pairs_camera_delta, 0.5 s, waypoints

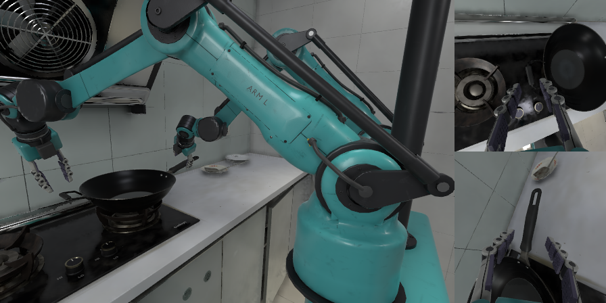R -200 34 1046, -23 48 85, 68 71 -21, 69. L -489 84 675, -11 77 63, 56 -47 68, 42. Camera 458, 2 -98 -20

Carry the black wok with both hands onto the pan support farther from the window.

R: position x=+43 y=-25 z=-54 rotation rx=-0.2 ry=+0.2 rz=+0.0 | L: position x=+39 y=-35 z=-48 rotation rx=+0.0 ry=+0.2 rz=+0.0
